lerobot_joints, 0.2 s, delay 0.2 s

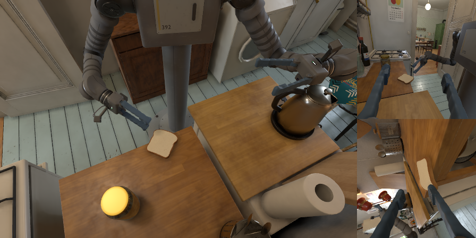R joints -21 31 8 132 -115 63 25, 410 -170 70, 55 77 -31, -18 -26 -95, 56. L joints 11 38 19 112 -88 113 -93, 398 251 275, 1 -100 -7, -99 -1 -10, 124. Camera 781 -80 700, -51 6 -86, 11 99 0
{"right_j1.pos": -21.1, "right_j2.pos": 30.6, "right_j3.pos": 8.3, "right_j4.pos": 132.4, "right_j5.pos": -115.5, "right_j6.pos": 62.6, "right_j7.pos": 25.4, "right_grip.pos": 45, "left_j1.pos": 11.4, "left_j2.pos": 38.4, "left_j3.pos": 19.0, "left_j4.pos": 111.8, "left_j5.pos": -88.4, "left_j6.pos": 112.8, "left_j7.pos": -93.0, "left_grip.pos": 100}

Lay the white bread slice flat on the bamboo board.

{"right_j1.pos": -20.0, "right_j2.pos": 27.2, "right_j3.pos": 2.9, "right_j4.pos": 125.1, "right_j5.pos": -115.3, "right_j6.pos": 59.4, "right_j7.pos": 18.2, "right_grip.pos": 45, "left_j1.pos": 11.4, "left_j2.pos": 38.4, "left_j3.pos": 19.0, "left_j4.pos": 111.7, "left_j5.pos": -88.4, "left_j6.pos": 112.8, "left_j7.pos": -93.1, "left_grip.pos": 100}
